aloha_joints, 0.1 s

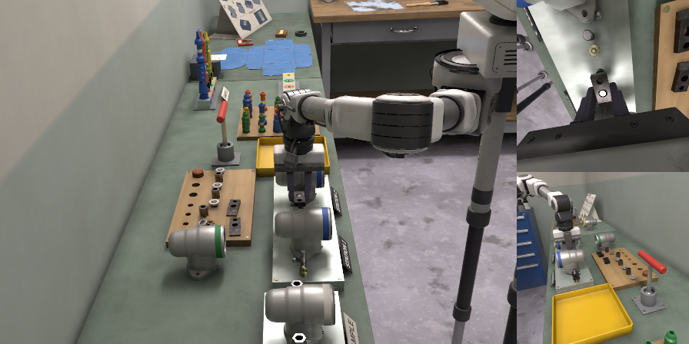R joints -64 106 95 135 82 75 -160, 583 -20 71, 0 -1 -100, 100 2 0, 25. Torso joints 624. Base. Camera 600 1145 746, 6 -88 -46, -100 -4 -5
[-1.111, 1.849, 1.658, 2.351, 1.430, 1.309, -2.795, 0.22, 0.624, 0.000, 0.000, 0.000]

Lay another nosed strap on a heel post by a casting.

[-1.100, 1.833, 1.700, 2.351, 1.472, 1.291, -2.807, 0.00, 0.624, 0.000, 0.000, 0.000]
